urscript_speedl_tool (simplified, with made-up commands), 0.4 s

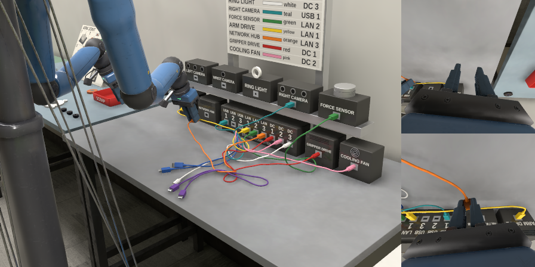R -56 588 1607, 28 93 25, -76 6 64, 15. L -336 538 1725, 31 94 16, -45 0 89, 34. Base. Camera 654, -2 38 93, 100 5 0

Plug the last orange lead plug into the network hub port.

right: speedl(in_tool([-0.107, 0.085, 0.065, 0.04, -0.15, 0.39]), a=5)
right: rq_move(255)
left: speedl(in_tool([0.000, 0.000, 0.000, 0.00, 0.00, 0.00]), a=5)
left: rq_move(162)
set_base([0.000, 0.000, 0.000])
